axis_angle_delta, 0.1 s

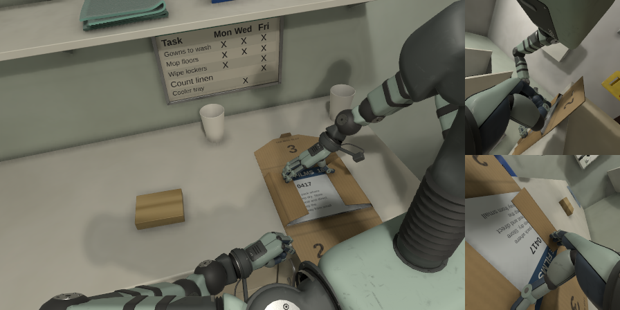R 465 -128 11, 1 1 -100, 19 98 2, 81, tips 16 -32 88, 17 110 90, 3 111 91, -11 111 88. L 260 62 48, 5 -76 -65, -3 65 -76, 0, tips 19 -38 68, 14 -41 105, 5 -36 62, -8 -33 55. Base. Camera -82 313 737, 69 -26 -67, -41 -91 -7

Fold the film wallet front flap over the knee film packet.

right position: -0.1 -0.1 -0.7; rotation: -0.87 0.48 -0.12 1.8; thumb: 0.1 -0.4 -0.4; index: 0.0 -0.1 0.0; middle: -0.1 -0.7 0.6; ring: 0.0 0.0 0.0
left position: -1.6 0.5 -3.8; rotation: -0.95 -0.09 0.31 4.8; thumb: -0.2 0.1 -0.1; index: 0.0 0.0 0.0; middle: 0.0 0.0 0.0; ring: 0.0 0.0 0.0
base: 0.0 0.0 0.0
